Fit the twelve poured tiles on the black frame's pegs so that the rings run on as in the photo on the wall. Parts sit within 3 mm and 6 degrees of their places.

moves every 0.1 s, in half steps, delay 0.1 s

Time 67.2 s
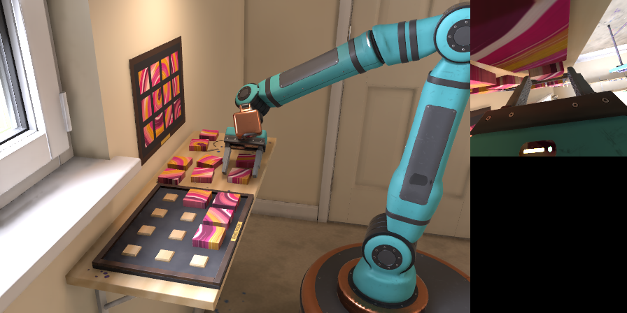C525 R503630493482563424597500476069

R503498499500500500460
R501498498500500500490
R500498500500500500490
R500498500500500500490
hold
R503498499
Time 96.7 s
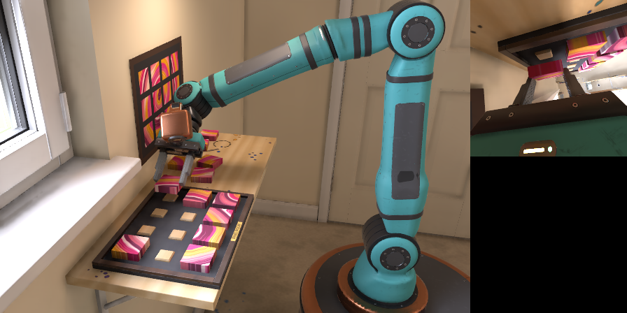C525 R460620464480562424597500475054

R503498499500498500500
hold
hold
R503510499
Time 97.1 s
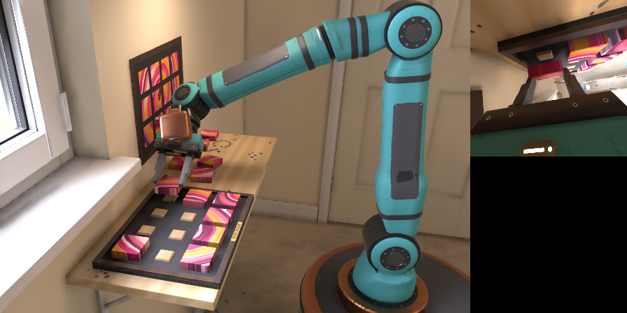C525 R460621464481562424597500476054

R503520499
R501526498
R501526498
R501520498
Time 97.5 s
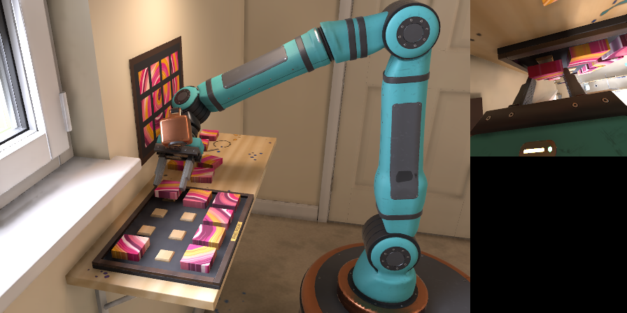C525 R460624464481562423597500476054

R503516499
R502512501
R502510501
hold
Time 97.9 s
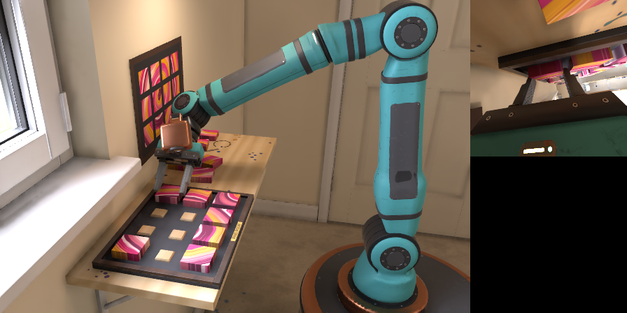C525 R460627464481562424597500476054

hold
hold
R503500499500500500510
R503500499500500500504
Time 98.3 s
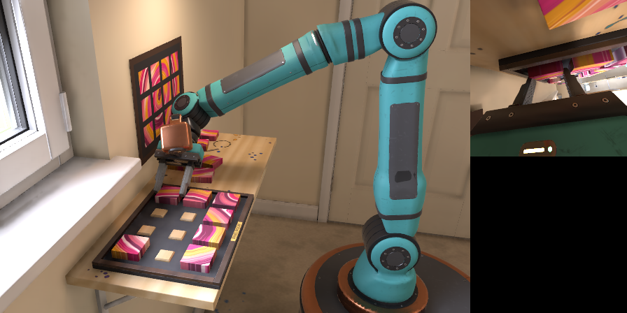C525 R460627464481562423597500476054

hold
hold
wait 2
R502488501
R502478501
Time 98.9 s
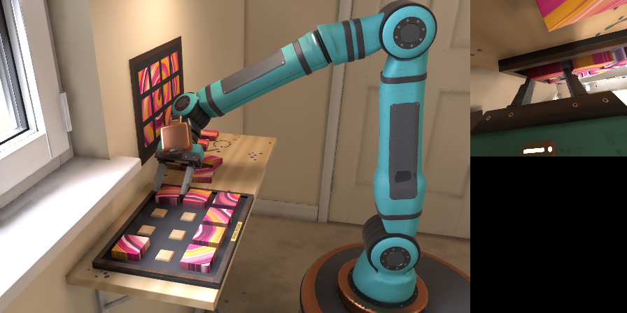C525 R460627464481562423597500476058

R502466501
R504456502500500500514
R510450513
R520450530498496499500
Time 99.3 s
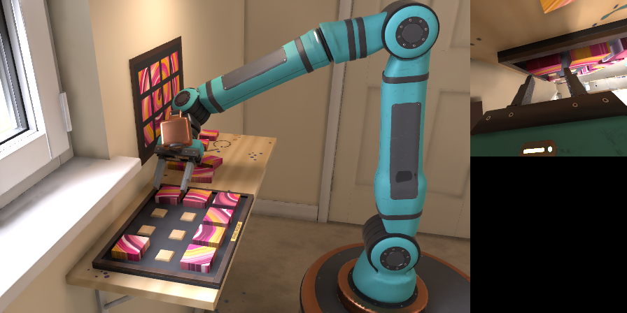C525 R460624464481562423597500476068

R537458560497492501500
R552470586497490501500
R563484602500488500500
R568500608502486501500
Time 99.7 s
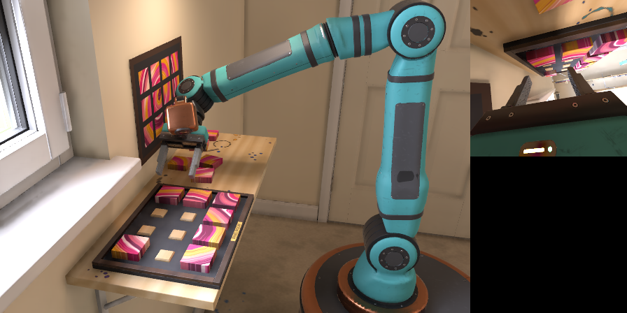C525 R464617471483561422598500479072

R566518605503486499500
R561532596505486498500
R546540575
R532540551
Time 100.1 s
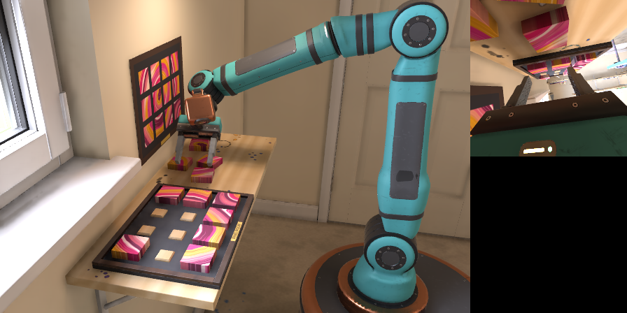C525 R474619488489561422599500486072

R518530528503496499500
hold
hold
R504502500
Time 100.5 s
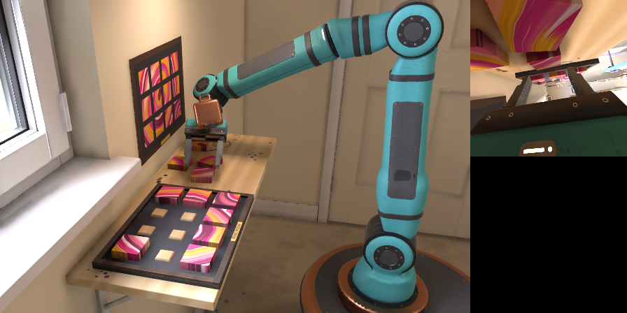C525 R478624494491562422599500488072

R503500499
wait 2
R503506499
R503516499
R503524499
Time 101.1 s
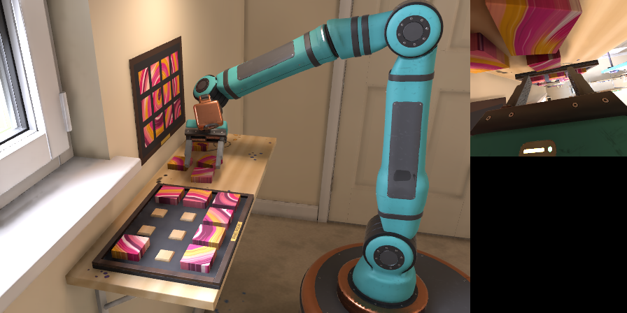C525 R478624494491563423599500489072

R501526498
R501522498
R503516499
R503508499
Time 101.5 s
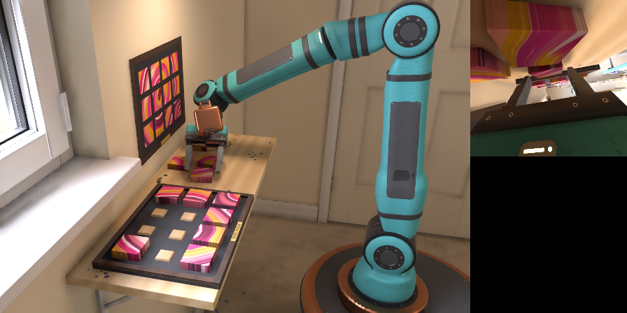C525 R478628494491563423599500489072

hold
hold
R501498498500500500460
R501498498500500500460
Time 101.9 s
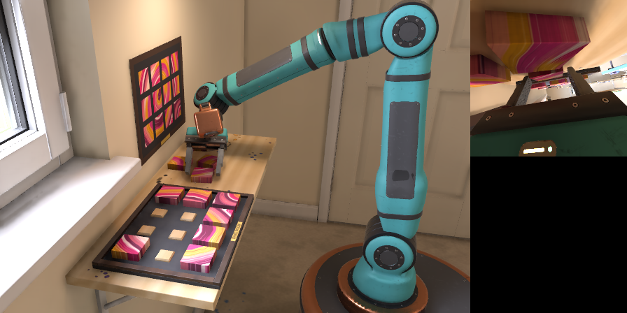C525 R478630494491563423599500489072

R503498499500500500460
R503498499500500500490
R503498499500500500490
R502498501500500500490
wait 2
R501498498
hold
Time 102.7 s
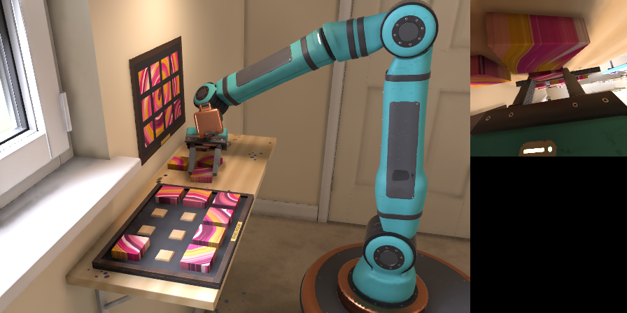C525 R478630494492563423599500489054

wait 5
R503488497
R503478497
R503466497
R502456496
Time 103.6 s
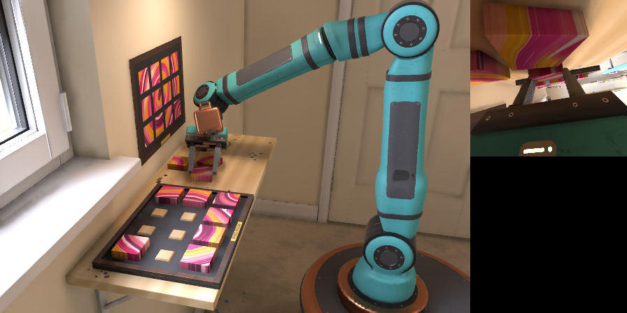C525 R478628494492563423599500489054

R495454487500508500500
R489454476499520502500
R482460457499532502500
R476464444497544501500
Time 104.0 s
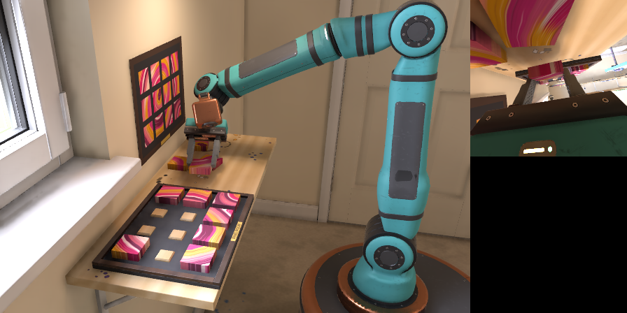C525 R477622492488563423599499484054

R473472436497550501500
R471478431497554501500
R471482431498554504500
R471484431498554504500
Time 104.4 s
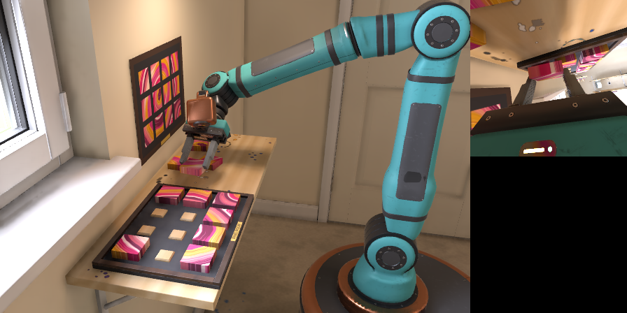C525 R473618482469562428591499459054

R471486431499554502500
R470488433499556502500
R471490431499556502500
R470492433499556502500
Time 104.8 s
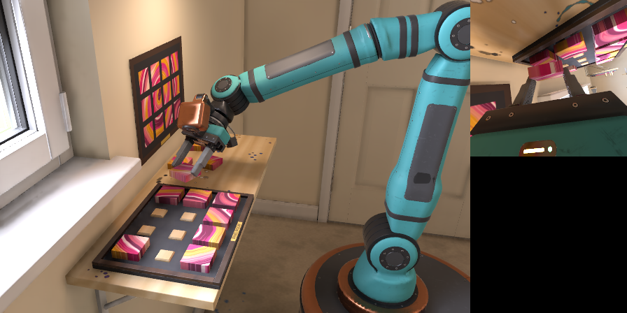C525 R468616471449562440576499435054

R473494432499556502500
R472496433499554502500
R474496439501550503500
R476494444501546503500
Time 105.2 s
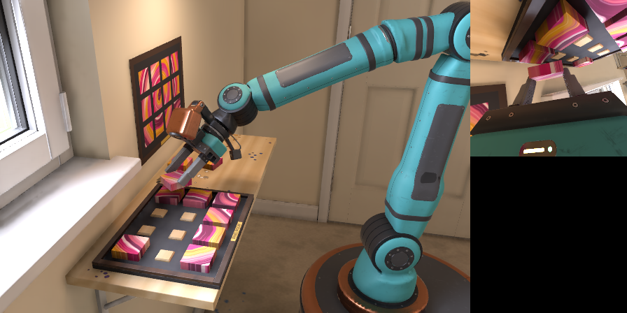C525 R463616461434562458554499416054

R480494450501540503500
R483494453499534502500
R485494459499530502500
R486494461499526502500
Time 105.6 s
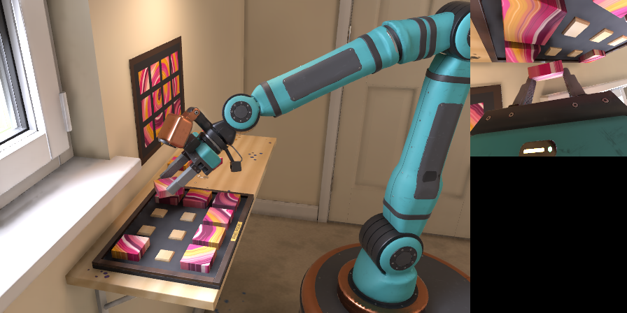C525 R460616454427562473534500406054

R487496464499526502500
R487498466499526502500
R486500463499528502500
R484500462500530500500
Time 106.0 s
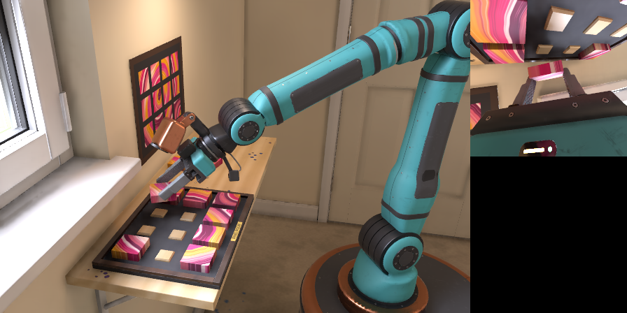C525 R458616448423562484521500402054

R482500457500534500500
R477502448500542500500
R475506443500548500500
R474510440499550502500
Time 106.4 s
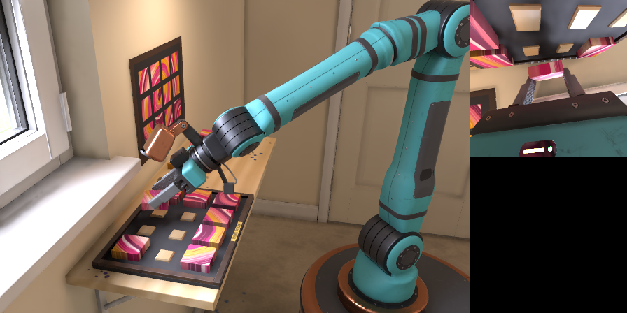C525 R455617441422563498502500400054

R477514448499544502500
R483518458499534502500
R490518472500522500500
R496510485500512500500
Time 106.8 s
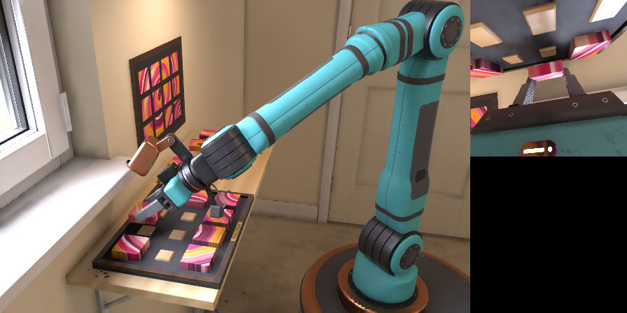C525 R451620433424563516480500402054

hold
hold
hold
hold
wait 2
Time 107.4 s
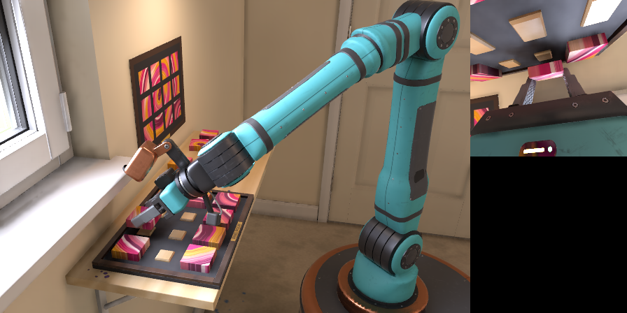C525 R450621431425563518476500403054

R502498505
hold
hold
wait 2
R504508502
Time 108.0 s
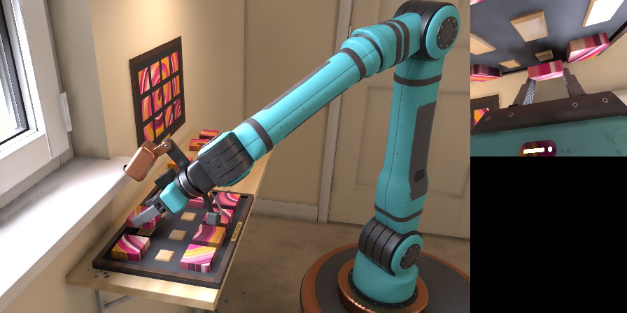C525 R450621432425563518476500403054

R504518500
R504526500
R504524500
R502520501
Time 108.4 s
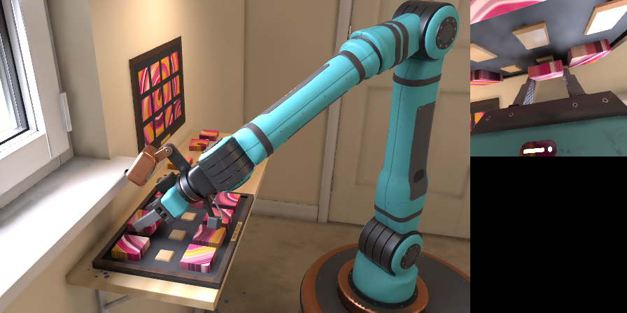C525 R451624432425563518476500403054

R502516501
R502512501
R502510501
hold
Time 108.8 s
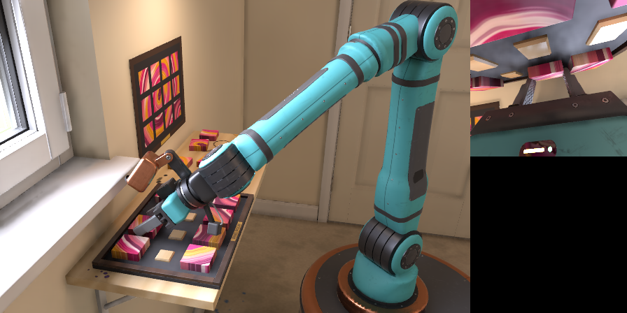C525 R451627432425563518476500403054

hold
hold
R501500503500500500510
R501500503500500500504
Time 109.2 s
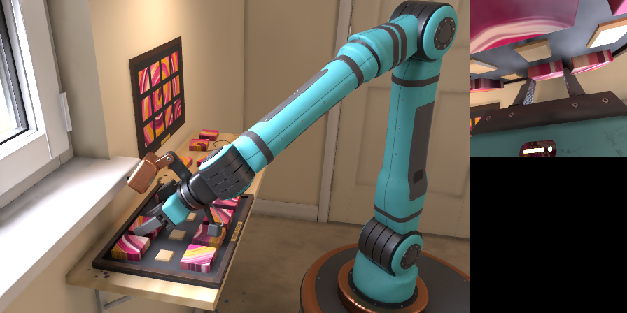C525 R451627432424563518476500403055

hold
hold
R504496502
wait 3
R502488501
R502478501
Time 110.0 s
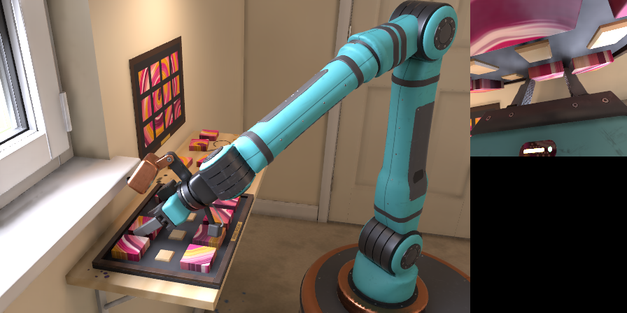C525 R451628432424563518476500403058

R502466501
R502456505500500500514
R506452522
R510452546501502503500
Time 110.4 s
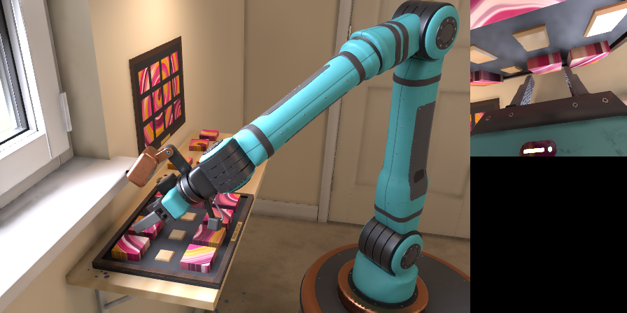C525 R451623432424563518476500403071

R518458580
R527466608500502504500
R532474627500502504500
R536482638502502505500
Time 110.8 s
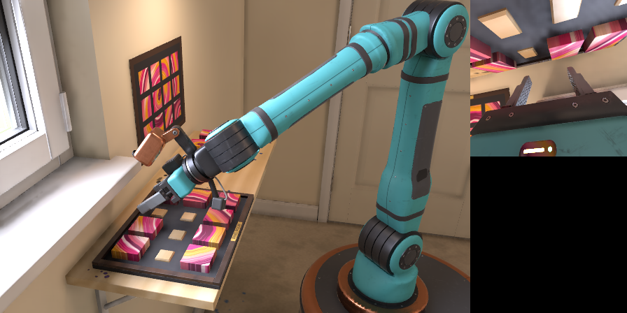C525 R453617444424562519476500403072

R535488640502502505500
R534494642
R532498641501502503500
R530500642501502503500
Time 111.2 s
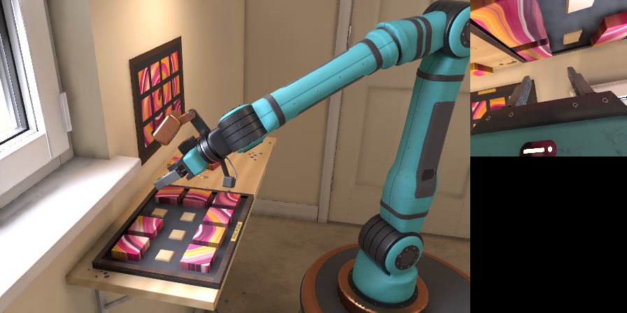C525 R458616465422560520475500403072

R525504642
R521508642501502503500
R514512643
R508516641502504501500
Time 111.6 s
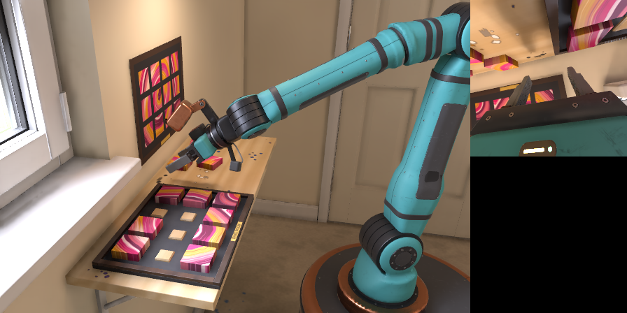C525 R462617487422559520475500403072

R500520635
R492524623
R489528600
R489530571500502500500
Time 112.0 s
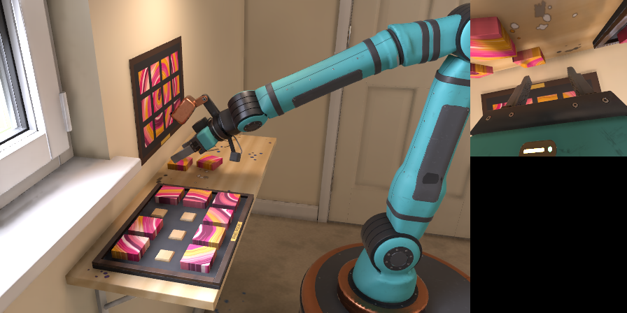C525 R461620507422559521474500404072

R492522542
hold
hold
hold
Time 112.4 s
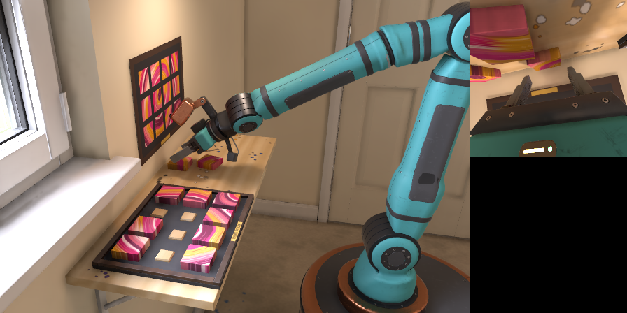C525 R460624514422559522473500404072

hold
R502498501
hold
R503506499
R503514497
R503524497
